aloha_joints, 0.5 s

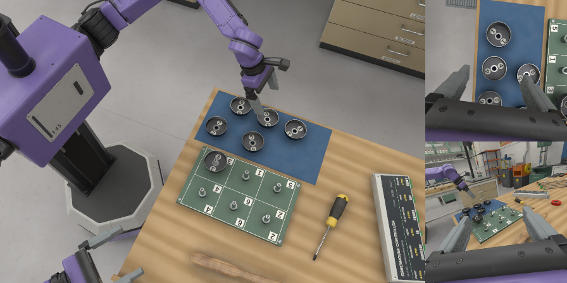R joints 154 84 25 113 13 -42 99, 526 -232 234, 47 88 -7, 88 -47 3, 94. L joints 129 61 54 98 72 77 12, 597 344 127, 43 0 -90, 0 -100 0, 94. Torso joints 702. Camera 745 -230 996, -22 38 -90, 87 50 -1
[2.249, 1.072, 0.946, 1.711, 1.249, 1.351, 0.214, 1.00, 2.692, 1.461, 0.434, 1.975, 0.230, -0.730, 1.732, 1.00, 0.702]

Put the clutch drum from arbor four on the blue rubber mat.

[2.333, 1.105, 0.944, 1.757, 1.241, 1.443, 0.180, 1.00, 2.692, 1.461, 0.434, 1.975, 0.228, -0.729, 1.732, 1.00, 0.702]
